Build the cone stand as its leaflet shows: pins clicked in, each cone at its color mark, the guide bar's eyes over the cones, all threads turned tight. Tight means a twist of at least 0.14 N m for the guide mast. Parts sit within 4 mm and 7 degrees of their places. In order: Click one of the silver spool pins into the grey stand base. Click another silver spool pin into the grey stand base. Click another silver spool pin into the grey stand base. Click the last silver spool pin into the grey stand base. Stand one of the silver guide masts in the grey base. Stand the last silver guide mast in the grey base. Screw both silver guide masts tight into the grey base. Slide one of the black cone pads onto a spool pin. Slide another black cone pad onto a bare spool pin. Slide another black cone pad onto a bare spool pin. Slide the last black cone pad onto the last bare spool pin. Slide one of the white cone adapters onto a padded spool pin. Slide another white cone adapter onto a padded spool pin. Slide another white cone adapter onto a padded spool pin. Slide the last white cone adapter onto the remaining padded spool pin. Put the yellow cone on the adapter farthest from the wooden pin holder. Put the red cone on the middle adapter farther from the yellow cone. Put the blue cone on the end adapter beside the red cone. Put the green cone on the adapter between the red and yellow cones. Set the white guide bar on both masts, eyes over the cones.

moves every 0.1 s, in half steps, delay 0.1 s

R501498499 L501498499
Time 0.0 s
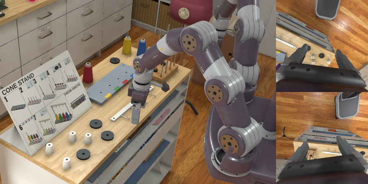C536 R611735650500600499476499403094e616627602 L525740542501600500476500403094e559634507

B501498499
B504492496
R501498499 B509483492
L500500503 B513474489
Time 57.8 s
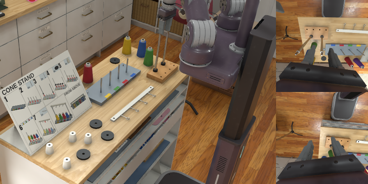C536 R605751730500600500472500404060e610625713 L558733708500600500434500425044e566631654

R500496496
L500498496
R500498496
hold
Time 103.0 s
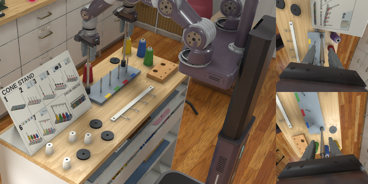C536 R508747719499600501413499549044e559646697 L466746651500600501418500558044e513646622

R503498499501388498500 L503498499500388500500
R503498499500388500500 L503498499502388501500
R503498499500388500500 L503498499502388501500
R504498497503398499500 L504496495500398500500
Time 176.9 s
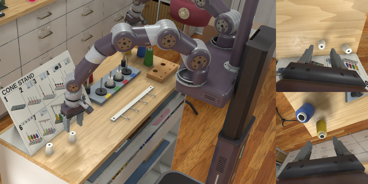C536 R512768764481597517434500425070e569676716 L458784568500600500428500431057e504674574

L500540509
L501550507
L501548503
L503540499
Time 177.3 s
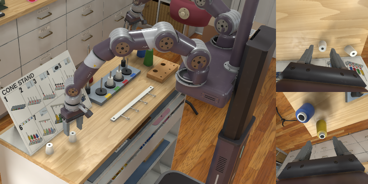C536 R512768764481597517434500425070e569676716 L458792570500600500428500431057e503681575

L503526499
L504514500
L502504501
hold
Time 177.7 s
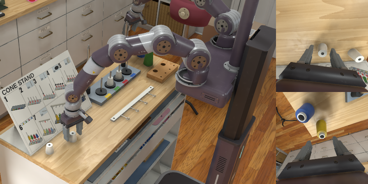C536 R512768764481597517434500425070e569675716 L458798570500600500428500431057e502687575

hold
L503498499500500500471
hold
hold
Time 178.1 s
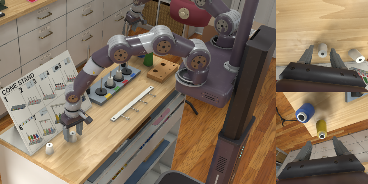C536 R512768764481597517434500425070e569676716 L458799570500600500428500431052e502687575

hold
hold
hold
L504482502
L505468504
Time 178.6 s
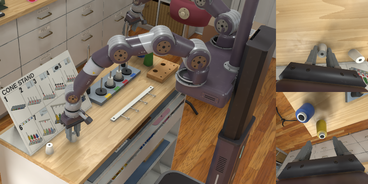C536 R512768764481597517434500425070e569676716 L458798570500600500428500431032e502687575

L515458520
L526458537500504500500
L540456560500510500500
L551456578500514500500
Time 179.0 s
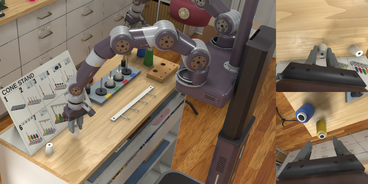C536 R512768764481597517434500425070e569675716 L461790575499600500426499432032e503679577

L557460588501516498500
L560462591501518498500
L559466593503520499500
L559466593503520499500
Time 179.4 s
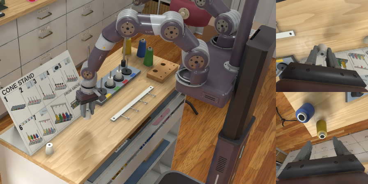C536 R512768764481597517434500425070e569676716 L472782593499600499419499442032e509666588

L559466593501520498500
L558466595501520498500
L549466600501520498500
L540466602501520498500
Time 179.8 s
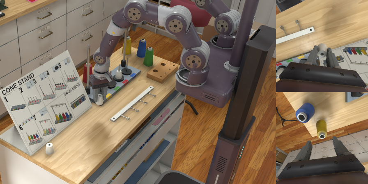C536 R512768764481597517434500425070e569676716 L484775613499600499411499454032e516657601

L524466605503520499500
L513466606503520499500
L497466607503518499500
L487470605501518498500
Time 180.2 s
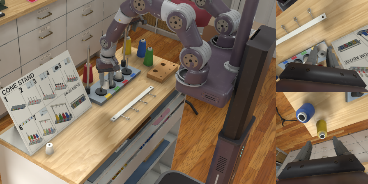C536 R512768764481597517434500425070e569676716 L489768634500600499405499468032e523653614

L477474593500514500500
L474478576502508501500
L477484556502504501500
L486490533
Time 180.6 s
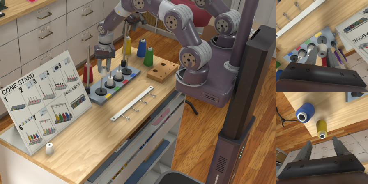C536 R512768764481597517434500425070e569675716 L484763653500600499403500476032e524656623

L493494514
L498496504
hold
hold
hold
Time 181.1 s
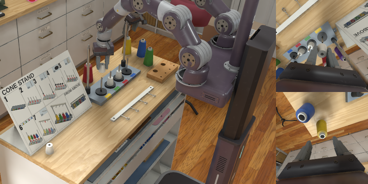C536 R512768764481597517434500425070e569675716 L482763656500600500403500476032e523658625

hold
hold
hold
hold
L500498496
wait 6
L504510493
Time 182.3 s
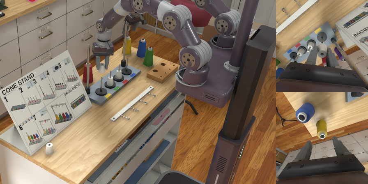C536 R512768764481597517434500425070e569675716 L482763656500600500403500476032e523658625

L505524489
L505532489
L502534492
L502530496
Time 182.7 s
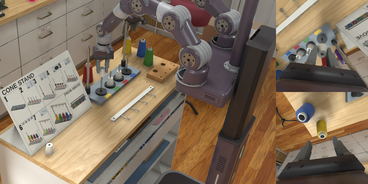C536 R512768764481597517434500425070e569675716 L483768655500600500403500476032e522660625

L501526498
L503530499
L504542497
L502556496
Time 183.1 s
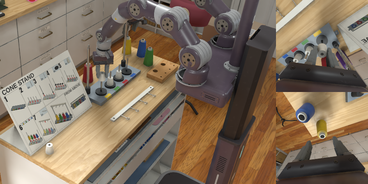C536 R512768764481597517434500425070e569675716 L483775654500600500403500476032e521665626

L500566496
L502562496
L501548498
L501530498
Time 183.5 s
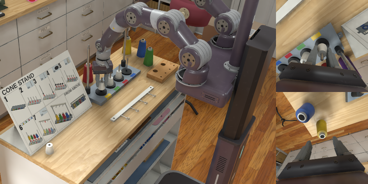C536 R512768764481597517434500425070e569675716 L483788654500600499403500476032e518675628

L502516496
L502506496
hold
hold
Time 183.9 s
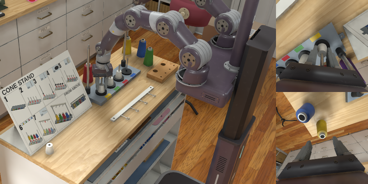C536 R512768764481597517434500425070e569675716 L483791654499600500403499476032e517679628

hold
L501502498500500500514
hold
hold
hold
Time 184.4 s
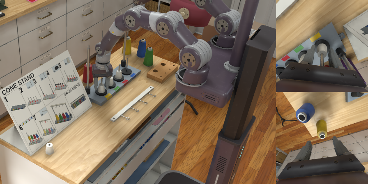C536 R512768764481597517434500425070e569676716 L482792654500600500403500476046e517679628

L504490497
R504496497497500496500 L504476497
R504498497494500495500 L502462496
R501498498495500493500 L502452496
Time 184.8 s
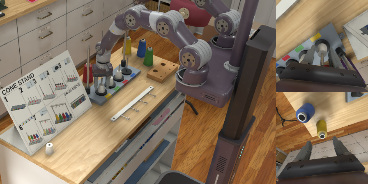C536 R512768764482597516434500425070e569676716 L483790654500600500403500476046e517677628

R501498498495500493500 L505454480500498500500
R502498496495500496500 L509464458500496500500
R504498497497500496500 L515478432503490499500
L520488409503482499500
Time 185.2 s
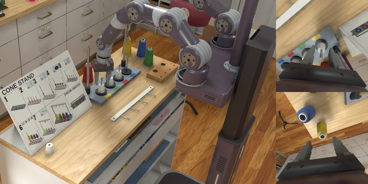C536 R512768764486598512434500425070e568679717 L483781650499600500403499475046e519669625

L518496395504474502500
L510500392504470502500
L498502390504466502503
L481502393504466502500
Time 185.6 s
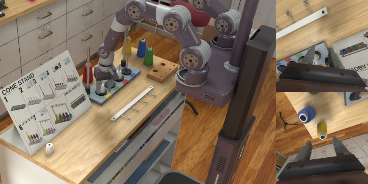C536 R512768764487598512434500425070e567680717 L486780630498600503409499459046e518661613

L468504396504466502504
L459504398504466502500
L450504402503466504500
L442504405503466504500
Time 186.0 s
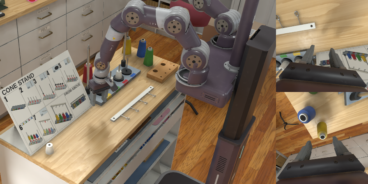C536 R512768764487598512434500425070e567680717 L480781608496600506422500438051e514661598

L437502405502464505505
L436502407502464505500
L434502408502466505500
L436504409502466505500
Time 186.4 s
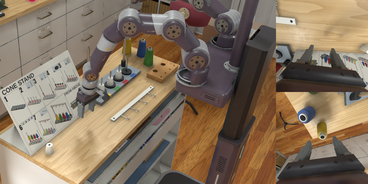C536 R512768764487598512434500425070e567680717 L467782589492599507440500420056e509665584

L435502406502464505500
L436502409501466507500
L436502409499468506500
L437502409499468506500
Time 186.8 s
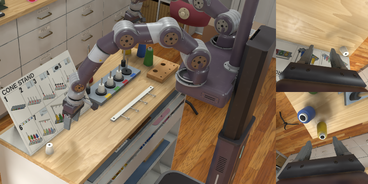C536 R512768764487598512434500425070e567680717 L453783570487599506461501408056e506673573

L441502416500474504500
L449502426500482504500
L461500443498490504500
L473498460
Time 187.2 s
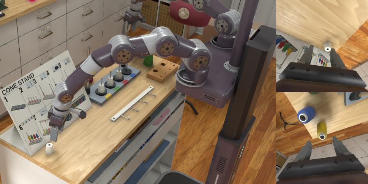C536 R512768764487598512434500425070e567680717 L441784553484599504478501402056e503683564

L485498480
L495498491
hold
hold
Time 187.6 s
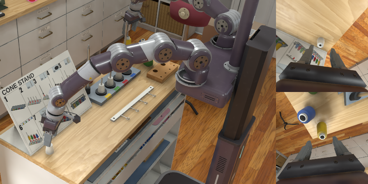C536 R512768764487598512434500425070e567680717 L437784547483598503480500402056e503689562

hold
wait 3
R505500504 L505496504
hold
hold
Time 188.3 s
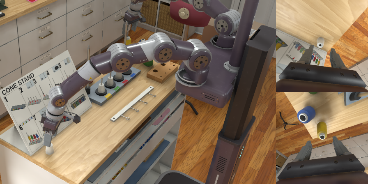C536 R512768764487598512434500425070e567680717 L437784547483598503480500402056e503688562

hold
L500508504
L499520511
L498538513
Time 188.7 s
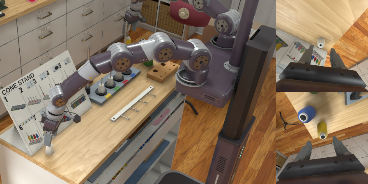C536 R512768764487598512434500425070e568680717 L437785548483598503480500402056e503689562

L498548508
L502548505
L503540504
L502526501
